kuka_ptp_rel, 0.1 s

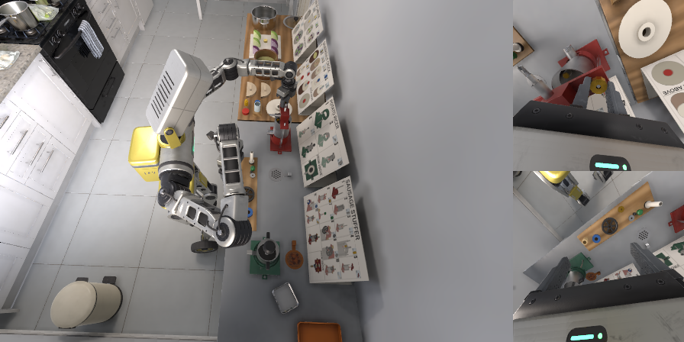R joints 121 40 -76 124 -50 103 -58, 260 -120 380, 0 1 -100, 50 87 1, 110. L joints 97 42 -91 60 93 -95 -31, 564 335 235, 1 -1 -100, 75 66 0, 28. Torso joints 470. Base. Camera 278 -566 1161, 8 47 -88, 99 -11 3

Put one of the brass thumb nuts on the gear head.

L: PTP_REL {A1 -0.39, A2 0.04, A3 0.82, A4 -0.06, A5 -0.44, A6 -0.44, A7 -12.20}
L: GRIP(0.0)
